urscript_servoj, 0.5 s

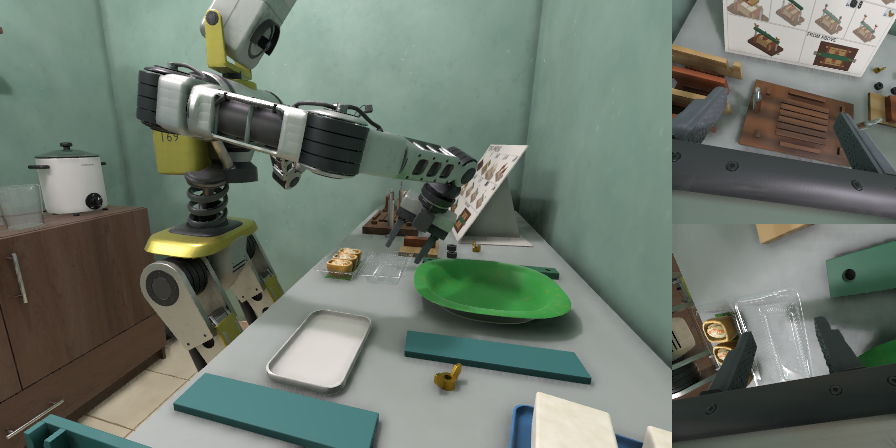R joints 76 12 -90 65 -73 88 -32, 427 0 47, -44 20 -88, 89 -7 -46, 61. L joints -24 45 72 124 -101 92 -10, 314 502 247, 76 -4 -65, -4 -100 1, 110. Torso joints 394. Base. Camera 454 -725 275, -24 94 -23, 97 24 -1
servoj([1.3241, 0.2018, -1.5694, 1.1371, -1.2770, 1.5311, -0.5510]) # right
rq_move(114) # right
servoj([-0.4182, 0.7910, 1.2593, 2.1724, -1.7564, 1.6072, -0.1662]) # left
rq_move(0) # left
set_torso([0.394])
set_base([0.000, 0.000, 0.0000])

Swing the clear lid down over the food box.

servoj([1.3022, 0.2186, -1.5805, 1.1903, -1.2947, 1.4960, -0.5223]) # right
set_base([0.000, 0.000, -0.0001])
